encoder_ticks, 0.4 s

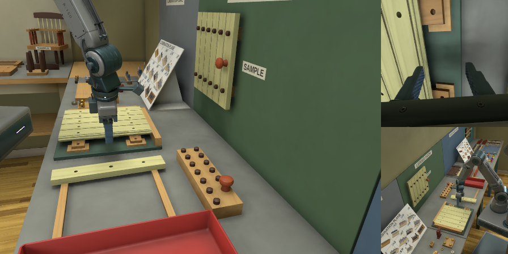R joints -23 28 -19 128 44 35 -47, 432 96 880, -6 25 -97, 22 -94 -26, 63. Torso joints 525. Base. Camera 581 -662 1212, 11 92 -38, 99 -10 5
1790,2367,1828,3510,2553,2449,1512,63,525,0,0,2048

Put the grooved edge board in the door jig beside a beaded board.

1914,2406,1780,3458,2522,2515,1375,63,526,0,0,2048
